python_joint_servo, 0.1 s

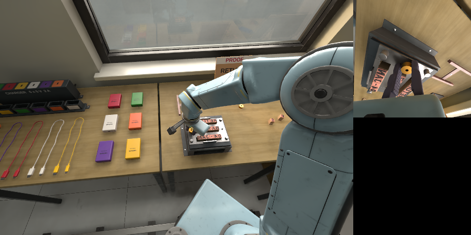R joints -39 29 28 117 -33 45 71, 277 383 84, 0 1 -100, 4 100 1, 21. Torso joints 502. Base. Camera -4 229 628, 45 35 -82, 62 -78 0
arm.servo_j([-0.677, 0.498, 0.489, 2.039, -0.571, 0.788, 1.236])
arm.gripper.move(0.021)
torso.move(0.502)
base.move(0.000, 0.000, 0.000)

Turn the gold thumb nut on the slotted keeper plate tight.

arm.servo_j([-0.739, 0.483, 0.398, 2.037, -0.502, 0.775, 1.493])
arm.gripper.move(0.015)
